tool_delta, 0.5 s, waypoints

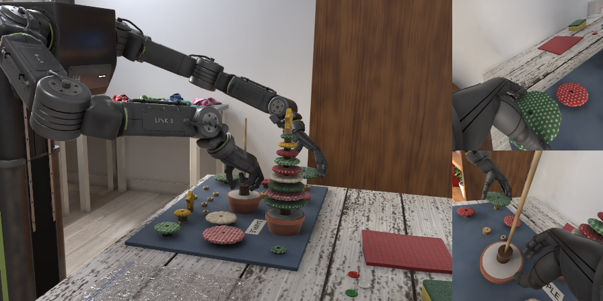R 42 323 1076, -2 94 33, 100 -1 7, 32, tips 13 17 104, 20 62 105, 6 61 105, -9 33 55, -18 33 50. L 222 341 1274, -16 94 -30, -89 0 47, 81, tips 13 13 102, 17 -90 104, 3 -90 105, -11 -84 103, -24 -84 88. Base. Camera 409, 0 22 98, 100 -1 0

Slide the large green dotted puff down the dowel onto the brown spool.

R486451502507484461493t500505500i500497499m500495499r500500500l500500499 L601525413499500500495t500487503i500507502m500505501r501501500l500499500 B500500500
